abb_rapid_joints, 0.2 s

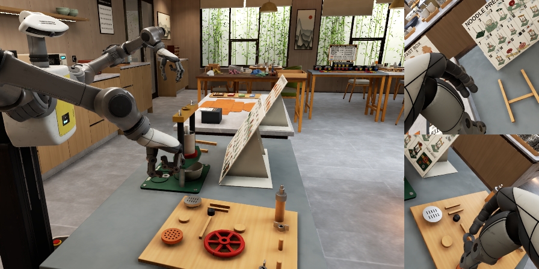R joints 23 118 -38 124 99 -27 19, 507 -503 165, -1 10 -100, 99 17 1, 4, tips 17 37 122, 18 66 124, 7 48 73, -11 44 65. L joints 76 89 -46 106 -84 74 -161, 553 302 333, 0 0 -100, -94 34 0, 49, tips 13 -18 134, 25 -83 136, 7 -84 135, -11 -43 71. Torso joints 595. Base. Camera 511 -1221 492, 12 95 -29, 99 -13 -1
T_ROB_R: MoveAbsJ [23.0,117.5,-38.1,123.7,99.5,-27.4,19.5], vmax, fine, tool0;
T_ROB_R: g_MoveTo 4.2;
T_ROB_R: Set_thumb [17.4,36.6,122.1];
T_ROB_R: Set_index [18.3,66.4,123.8];
T_ROB_R: Set_middle [7.1,47.5,73.1];
T_ROB_R: Set_ring [-10.7,44.3,65.2];
T_ROB_L: MoveAbsJ [75.6,88.9,-46.5,105.7,-83.5,74.5,-160.5], vmax, fine, tool0;
T_ROB_L: g_MoveTo 48.7;
T_ROB_L: Set_thumb [13.3,-18.4,134.3];
T_ROB_L: Set_index [25.3,-82.8,135.8];
T_ROB_L: Set_middle [6.7,-83.6,135.4];
T_ROB_L: Set_ring [-10.7,-43.4,70.9];
Set_torso [595.4];
Set_base [0.0,0.0,0.0];

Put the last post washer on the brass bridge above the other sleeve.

T_ROB_R: MoveAbsJ [24.8,117.3,-36.5,123.9,102.2,-30.1,17.8], vmax, fine, tool0;
T_ROB_R: g_MoveTo 0.0;
T_ROB_R: Set_thumb [17.3,39.5,121.3];
T_ROB_R: Set_index [18.5,63.4,122.7];
T_ROB_R: Set_middle [7.1,47.7,73.2];
T_ROB_R: Set_ring [-10.7,44.3,65.1];
T_ROB_L: g_MoveTo 48.4;
T_ROB_L: Set_thumb [13.1,-17.8,134.3];
T_ROB_L: Set_index [25.3,-82.7,135.8];
T_ROB_L: Set_middle [6.7,-83.7,135.6];
T_ROB_L: Set_ring [-10.8,-43.9,70.4];
Set_base [-0.2,0.0,0.0];
